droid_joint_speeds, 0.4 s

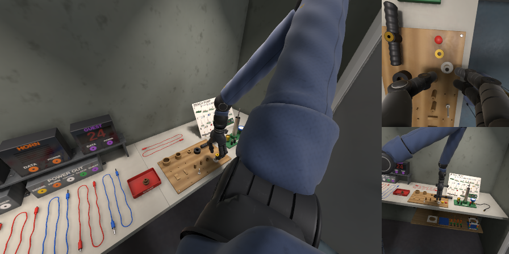R joints 5 128 -55 128 -31 6 -48, 311 -708 73, 1 0 -100, -93 36 -1, 38, tips 0 -31 177, 15 30 178, -15 29 178. Torso joints 655. Base. Head -57 33. Camera 100 -84 701, 45 -70 -55, -84 -54 0

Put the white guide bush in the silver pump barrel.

[-0.02, -0.06, -0.03, -0.03, 0.01, -0.05, -0.02, 0.75, 0.000, 0.000, 0.000, 0.000, 0.000, 0.000, 0.000, 0.000, 0.000, 0.000, 0.000, 0.000, 0.000, 0.00, 0.00]
